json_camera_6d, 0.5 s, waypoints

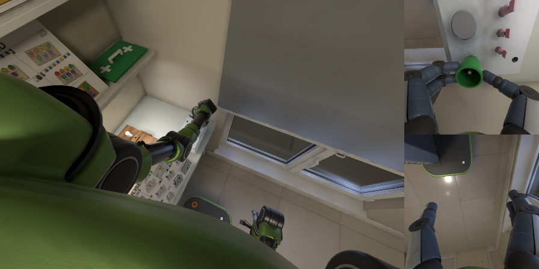R 250 474 792, 5 38 92, 42 -85 33, 126, tips 0 -75 146, 12 74 147, -12 74 147. L -22 -79 1082, 1 47 88, -84 -47 27, 32, tips 0 23 128, 12 -26 130, -12 -26 130. Base. Head 25 62. Camera 1040, 0 -47 -88
{"right": {"position": [0.250, 0.474, 0.792], "rotation": [-0.908, -0.369, 0.197, 0.416, -0.848, 0.329], "gripper": 0.126, "thumb": [0.000, -0.075, 0.146], "index": [0.012, 0.074, 0.147], "middle": [-0.012, 0.074, 0.147]}, "left": {"position": [-0.022, -0.079, 1.082], "rotation": [-0.541, 0.744, -0.392, -0.841, -0.472, 0.266], "gripper": 0.032, "thumb": [0.000, 0.023, 0.128], "index": [0.012, -0.026, 0.130], "middle": [-0.012, -0.026, 0.130]}, "base": [0.000, 0.000, 0.000], "head": [0.436, 1.082]}

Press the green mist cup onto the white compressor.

{"right": {"position": [0.250, 0.475, 0.791], "rotation": [-0.908, -0.369, 0.198, 0.416, -0.848, 0.330], "gripper": 0.126, "thumb": [0.000, -0.075, 0.146], "index": [0.012, 0.074, 0.147], "middle": [-0.012, 0.074, 0.147]}, "left": {"position": [-0.022, -0.074, 1.090], "rotation": [-0.541, 0.744, -0.392, -0.841, -0.472, 0.264], "gripper": 0.017, "thumb": [0.000, 0.006, 0.119], "index": [0.012, -0.010, 0.123], "middle": [-0.012, -0.011, 0.124]}, "base": [0.000, 0.000, 0.000], "head": [0.437, 1.082]}
